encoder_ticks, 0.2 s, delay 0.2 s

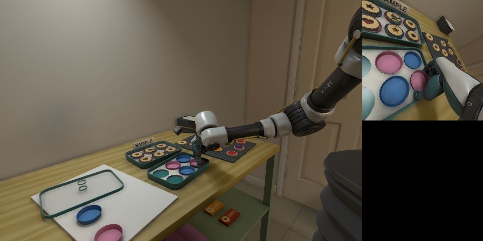R joints -11 47 96 9 -83 93, 329 -573 26, 0 0 -100, 11 -99 0, 40, tips 15 8 124, 15 83 126, 6 43 69, -10 41 61, -22 40 56. Torso joints 430. Base. Camera 384 191 411, 1 -97 -26, -100 0 -3
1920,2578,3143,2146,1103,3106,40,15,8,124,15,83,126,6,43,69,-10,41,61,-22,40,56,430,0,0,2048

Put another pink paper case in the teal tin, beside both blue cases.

1918,2621,3198,2187,1053,3112,50,15,1,124,15,92,126,6,43,70,-10,41,62,-22,40,57,430,0,0,2048
